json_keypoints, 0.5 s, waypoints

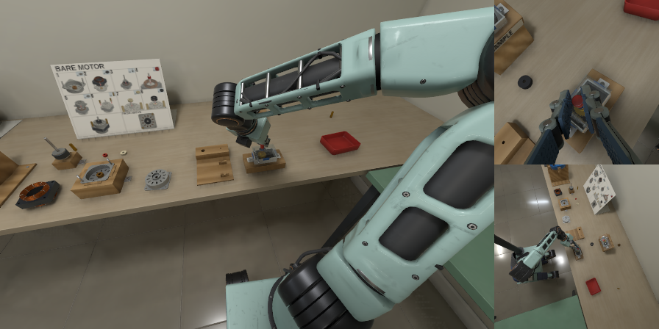R 479 13 117, 53 -38 -76, -58 -81 0, 17. Base. Camera 0 125 502, 69 -9 -72, -12 -99 0
{"arm": {"points": [415.4, 58.5, 208.0, 489.3, 27.8, 116.8, 468.0, -1.9, 116.8]}, "base": [0.0, 0.0, 0.000]}

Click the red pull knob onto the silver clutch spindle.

{"arm": {"points": [415.7, 58.1, 198.1, 484.9, 20.7, 106.9, 473.1, 4.3, 106.9]}, "base": [0.1, 0.1, 0.000]}
